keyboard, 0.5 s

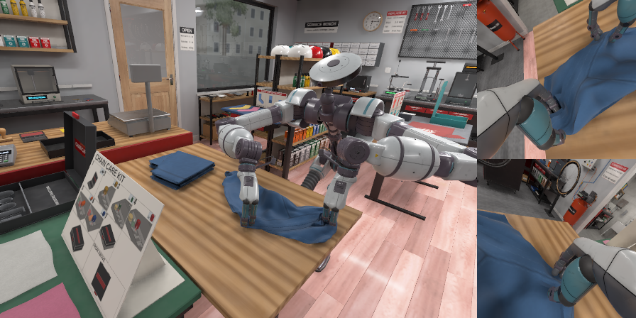R 65 550 738, 0 100 -1, -8 -1 -100, 28, tips 21 31 154, 30 77 155, 6 80 154. L 366 521 747, 20 91 38, 42 -43 80, 36, tips 21 -28 153, 29 -85 154, 6 -82 155. Base. Camera 572, 2 39 92, 100 -5 0

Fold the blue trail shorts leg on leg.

R> x19 thumb -1 5 -1 index 0 -9 0 middle 0 -8 0 L> x15 thumb 0 -5 0 index 1 7 0 middle 0 8 0
